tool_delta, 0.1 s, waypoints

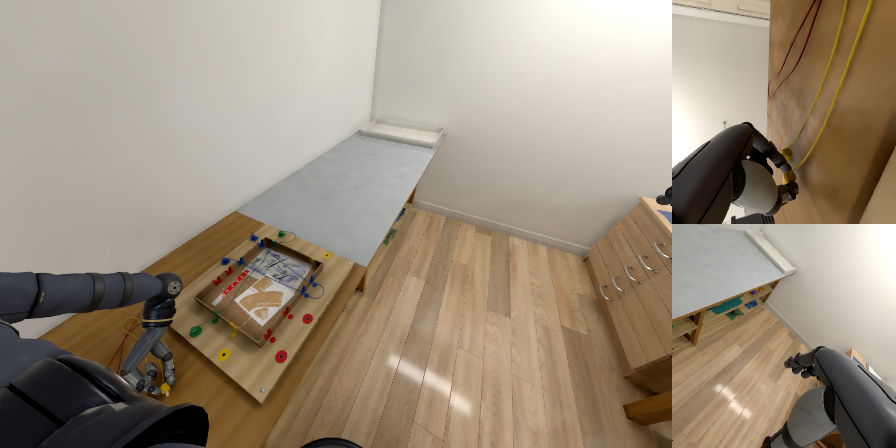R 430 164 195, 0 100 0, 34 0 94, 96, tips 15 -12 123, 21 106 124, 4 106 125, -13 107 122, -28 104 102. L -403 622 158, 50 71 -50, 70 0 71, 3, tips 15 -33 124, 16 -58 126, 6 -43 72, -10 -40 63, -21 -39 57. Base. Head 20 40. Camera 1443, 0 64 77, 100 0 0

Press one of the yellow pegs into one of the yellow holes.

R499500500 L488500488501501501497t502484494i503516493m500500498r500500498l500500499 B500500500
